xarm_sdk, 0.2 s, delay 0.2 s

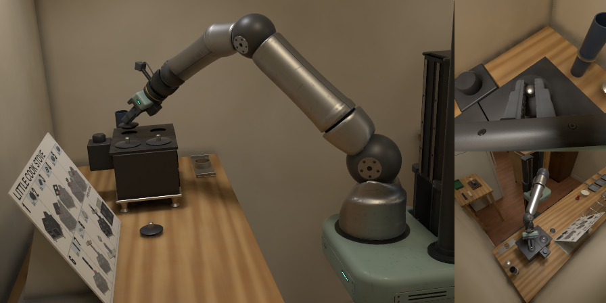R 589 -540 221, 65 -42 -64, -54 -84 0, 12. Base. Camera 484 1094 606, -11 -95 -30, -99 13 -5
arm.set_servo_cartesian([588.9, -540.1, 221.3, -179.9, -50.6, -32.9])
arm.set_gripper_position(91)
base.move(0.0, 0.0, 0.0)

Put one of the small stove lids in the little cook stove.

arm.set_servo_cartesian([590.1, -540.5, 219.8, -179.9, -50.7, -33.0])
arm.set_gripper_position(0)
